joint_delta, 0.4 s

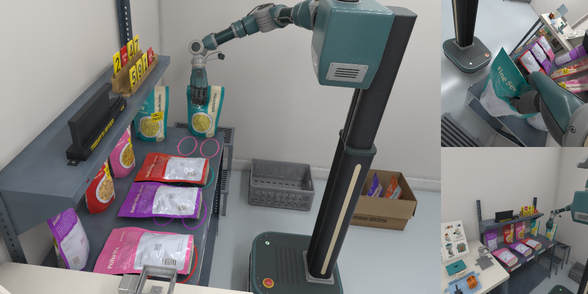R joints 65 58 -93 64 122 -70 -111, 491 -350 170, 2 -8 -100, -23 97 -8, 2, tips 16 47 121, 21 63 128, 4 65 127, -12 65 122, -27 83 110. Torso joints 790. Base. Camera 310 1050 850, 5 -83 -55, -99 -10 5

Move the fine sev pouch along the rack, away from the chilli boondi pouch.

R500496503487500493493498t502509496i499491498m501494498r500498500l500498500
